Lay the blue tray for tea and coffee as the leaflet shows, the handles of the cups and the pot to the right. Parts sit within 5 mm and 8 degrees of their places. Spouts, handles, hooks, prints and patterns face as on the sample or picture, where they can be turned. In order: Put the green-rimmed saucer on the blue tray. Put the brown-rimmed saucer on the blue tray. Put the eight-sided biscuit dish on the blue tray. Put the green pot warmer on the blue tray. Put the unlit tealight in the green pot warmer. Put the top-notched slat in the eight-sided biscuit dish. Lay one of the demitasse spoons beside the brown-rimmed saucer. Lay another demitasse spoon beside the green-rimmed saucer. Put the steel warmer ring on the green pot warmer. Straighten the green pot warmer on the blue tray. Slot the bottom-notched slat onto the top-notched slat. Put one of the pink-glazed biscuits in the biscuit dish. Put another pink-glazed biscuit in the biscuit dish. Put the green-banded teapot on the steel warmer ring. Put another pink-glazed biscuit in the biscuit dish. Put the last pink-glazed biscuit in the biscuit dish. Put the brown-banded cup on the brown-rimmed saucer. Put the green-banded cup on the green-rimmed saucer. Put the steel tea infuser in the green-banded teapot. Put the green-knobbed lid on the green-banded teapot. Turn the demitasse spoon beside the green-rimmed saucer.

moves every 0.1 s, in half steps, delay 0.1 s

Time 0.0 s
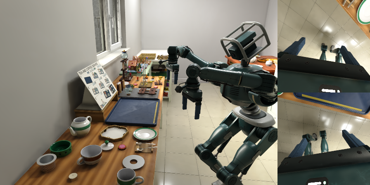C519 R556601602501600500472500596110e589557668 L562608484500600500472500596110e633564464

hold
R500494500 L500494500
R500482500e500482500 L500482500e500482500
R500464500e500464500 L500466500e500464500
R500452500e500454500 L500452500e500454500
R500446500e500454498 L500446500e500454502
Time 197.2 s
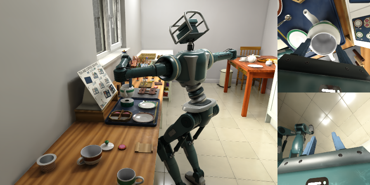C519 R635636733501600499569500573049e700569699 L472622651500600501434500575080e468579577

hold
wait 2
L500496498
L500494498
hold
hold
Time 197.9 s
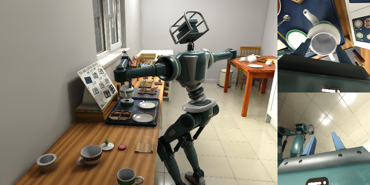C519 R635636733501600499569500573049e700569699 L472623651500600500434500575080e468579577

hold
L500510500500500502500
L500520502
L500524500
L500522500
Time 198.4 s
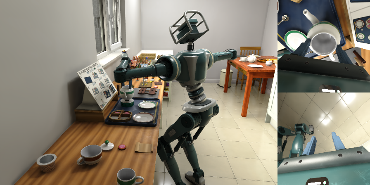C519 R635636733501600499569500573049e700569699 L472626651499600501434499575080e468580577

L500520500
L500514500500498502500
hold
L502500500
hold
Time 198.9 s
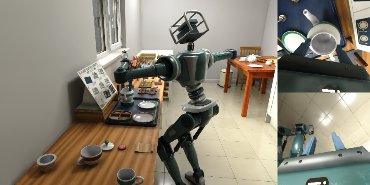C519 R635636733501600499569500573049e700569699 L472629651499600500433499574080e468582576

hold
L500502500500500500510
hold
hold
hold
hold
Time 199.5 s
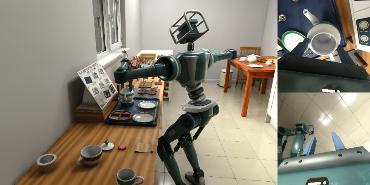C519 R635636733501600499569500573049e700569699 L472630651499600500433499574090e468582576

hold
R462506516500508500508 L500478496
R424514531500514500500 L501456488
R409516540500516500500 L501454470
R411514538500518500500 L502466444
R411514536500518500500 L506482416
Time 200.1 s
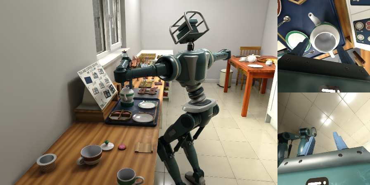C519 R622638738501600499575500567057e692572714 L472623648499600500433499574090e468579574

R409514538502518500500 L508496400
R409514538502516500500 L508504394
R411514538500516500500 L508506394
R411514538500518502500 L508512396498500498500
R411514538502518502500 L508522398e575474406
